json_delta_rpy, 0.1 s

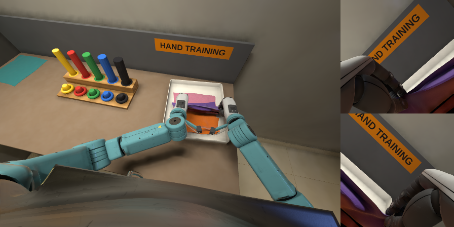R 515 -178 895, 53 2 -85, 85 3 53, 0, tips 14 32 124, 21 45 124, 5 44 124. L 510 7 895, 53 1 -85, -85 -3 -53, 1, tips 14 -40 124, 21 -54 125, 4 -59 124. Base. Head 9 57. Camera 116 10 1412, 53 8 -84, 15 -99 0

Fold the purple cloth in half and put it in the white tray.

{"right": {"position": {"x": -2.1, "y": 0.1, "z": -0.8}}, "left": {"position": {"x": -1.9, "y": -0.2, "z": -1.1}, "grip": 0.00}}
